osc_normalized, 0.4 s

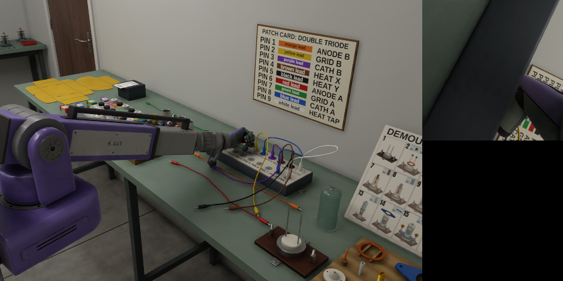R 856 -81 51, 49 -83 -27, 87 50 2, 0, tips 15 35 105, 19 61 103, 7 33 70, -8 29 64, -18 31 56. Base. Camera -275 -760 708, 70 57 -43, 63 -78 1

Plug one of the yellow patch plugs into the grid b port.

[0.001, -0.001, 0.007, 0.000, 0.000, 0.000, 0.84, 0.010, -0.023, -0.007, -0.003, 0.016, 0.003, -0.007, 0.016, 0.077, -0.002, -0.001, 0.053, -0.001, 0.003, 0.051, 0.000, 0.000, 0.000]
